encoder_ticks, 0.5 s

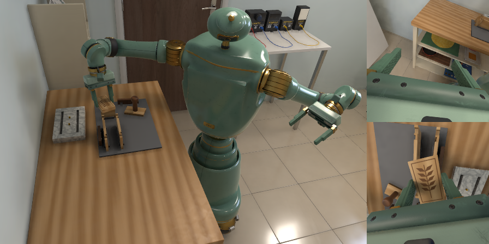R joints 98 68 -66 104 -124 124 -70, 488 -345 1029, 9 19 -98, 90 -43 0, 55. L joints -44 30 96 140 -82 92 -62, 254 410 1063, 76 -44 -48, -51 -86 -2, 110. Torso joints 250. Base. Camera 1212 402 1728, -70 -36 -62, -50 86 6
3162,2820,1298,3231,641,3457,1254,55,1544,2390,3143,3637,1115,3099,1337,110,250,0,0,2048

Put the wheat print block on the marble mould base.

3105,2863,1281,3046,627,3370,1194,46,1543,2391,3143,3637,1115,3099,1338,110,250,0,0,2048
